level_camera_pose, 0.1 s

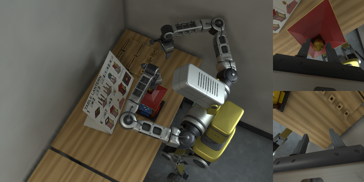R 156 1621 1097, 1 100 0, -39 0 92, 60. L 62 1604 839, 0 100 1, 97 0 26, 44. Base. Camera 1856, -1 89 46, 100 1 0
R539905524501600500461500592060 L516901460500600501597500526044 B500500500

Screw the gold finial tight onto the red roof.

L516899460500600501597500526044
